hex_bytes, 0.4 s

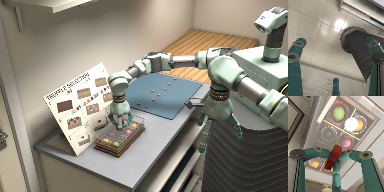R -107 867 1206, 3 100 -1, 86 -3 -52, 14, tips 0 -22 132, 8 7 132, -10 7 132. L 227 627 826, 0 100 0, -40 0 92, 142, tips 0 82 147, 71 -41 147, -71 -41 147. Base. Camera 1786, 0 50 87, 100 0 0

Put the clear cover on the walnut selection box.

7FA7FA8917D37FA800FFD800800800800800800800800800800800800800800800000800800800800800800800800800800800800
